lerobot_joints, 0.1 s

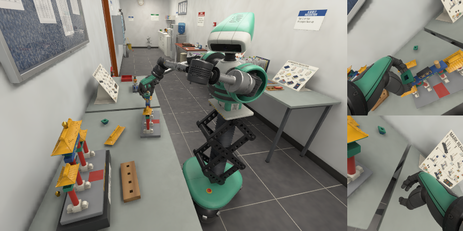R joints 45 84 -56 104 59 -43 37, 498 -425 83, -1 0 -100, 100 -9 -1, 25, tips 15 27 124, 24 67 125, 7 66 125, -10 40 66, -21 39 59. L joints 113 12 -100 92 70 -73 79, 521 -84 259, 0 0 -100, -99 12 0, 34, tips 15 -22 124, 23 -71 126, 7 -71 125, -10 -42 56, -22 -42 51. Torso joints 264. Base. Camera 584 909 672, -21 -84 -50, -98 22 3
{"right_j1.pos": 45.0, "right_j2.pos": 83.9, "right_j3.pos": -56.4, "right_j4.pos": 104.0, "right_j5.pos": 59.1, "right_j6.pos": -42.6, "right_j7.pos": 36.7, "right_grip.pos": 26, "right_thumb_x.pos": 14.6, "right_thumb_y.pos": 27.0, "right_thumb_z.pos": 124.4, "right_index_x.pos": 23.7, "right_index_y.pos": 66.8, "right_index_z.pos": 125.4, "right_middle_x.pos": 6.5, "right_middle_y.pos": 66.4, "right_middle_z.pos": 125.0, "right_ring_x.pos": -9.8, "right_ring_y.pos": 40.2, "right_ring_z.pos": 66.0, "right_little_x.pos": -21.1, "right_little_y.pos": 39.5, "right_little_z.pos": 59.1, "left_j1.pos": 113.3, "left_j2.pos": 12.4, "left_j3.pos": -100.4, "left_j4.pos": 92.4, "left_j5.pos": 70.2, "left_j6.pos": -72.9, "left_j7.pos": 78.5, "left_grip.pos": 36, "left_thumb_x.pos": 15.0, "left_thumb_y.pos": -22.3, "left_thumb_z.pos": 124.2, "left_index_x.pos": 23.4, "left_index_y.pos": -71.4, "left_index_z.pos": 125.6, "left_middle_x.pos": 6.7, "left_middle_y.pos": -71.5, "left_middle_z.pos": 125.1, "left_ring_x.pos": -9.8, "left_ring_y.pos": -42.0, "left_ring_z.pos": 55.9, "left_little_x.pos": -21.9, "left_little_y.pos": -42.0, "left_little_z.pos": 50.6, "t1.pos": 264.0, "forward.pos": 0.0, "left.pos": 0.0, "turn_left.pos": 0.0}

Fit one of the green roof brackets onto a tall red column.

{"right_j1.pos": 44.9, "right_j2.pos": 83.9, "right_j3.pos": -56.4, "right_j4.pos": 104.0, "right_j5.pos": 59.1, "right_j6.pos": -42.6, "right_j7.pos": 36.7, "right_grip.pos": 26, "right_thumb_x.pos": 14.8, "right_thumb_y.pos": 27.1, "right_thumb_z.pos": 124.4, "right_index_x.pos": 23.7, "right_index_y.pos": 66.3, "right_index_z.pos": 125.4, "right_middle_x.pos": 6.5, "right_middle_y.pos": 66.4, "right_middle_z.pos": 125.0, "right_ring_x.pos": -9.8, "right_ring_y.pos": 40.3, "right_ring_z.pos": 65.9, "right_little_x.pos": -20.8, "right_little_y.pos": 39.5, "right_little_z.pos": 59.1, "left_j1.pos": 111.9, "left_j2.pos": 12.0, "left_j3.pos": -101.6, "left_j4.pos": 92.5, "left_j5.pos": 68.5, "left_j6.pos": -72.3, "left_j7.pos": 79.5, "left_grip.pos": 20, "left_thumb_x.pos": 16.0, "left_thumb_y.pos": -37.8, "left_thumb_z.pos": 121.0, "left_index_x.pos": 22.6, "left_index_y.pos": -63.5, "left_index_z.pos": 124.1, "left_middle_x.pos": 6.2, "left_middle_y.pos": -64.0, "left_middle_z.pos": 122.9, "left_ring_x.pos": -9.9, "left_ring_y.pos": -41.8, "left_ring_z.pos": 56.2, "left_little_x.pos": -21.2, "left_little_y.pos": -41.2, "left_little_z.pos": 51.2, "t1.pos": 264.0, "forward.pos": 0.1, "left.pos": 0.0, "turn_left.pos": 0.0}
